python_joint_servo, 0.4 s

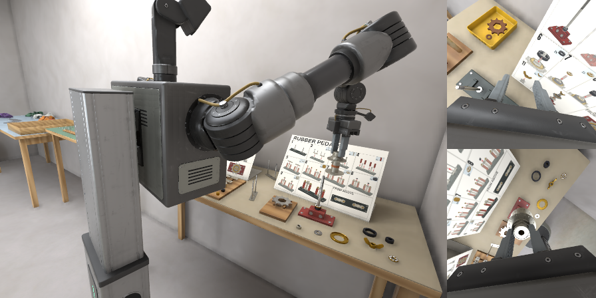R joints 125 25 -126 85 -74 33 -4, 584 -274 283, 0 0 -100, -52 -85 0, 31. L joints 116 66 -129 123 -75 -37 5, 489 524 156, 47 40 -79, 65 -76 0, 50. Torso joints 774. Base. Camera -235 -571 488, 64 72 -27, 76 -65 5
right.servo_j([2.175, 0.434, -2.194, 1.481, -1.284, 0.569, -0.064])
right.gripper.move(0.031)
left.servo_j([2.021, 1.153, -2.243, 2.149, -1.316, -0.652, 0.091])
left.gripper.move(0.050)
torso.move(0.774)
base.move(0.000, 0.000, 0.000)

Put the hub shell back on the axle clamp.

right.servo_j([2.169, 0.401, -2.181, 1.545, -1.235, 0.555, 0.009])
right.gripper.move(0.019)
left.servo_j([2.021, 1.153, -2.244, 2.149, -1.315, -0.653, 0.092])
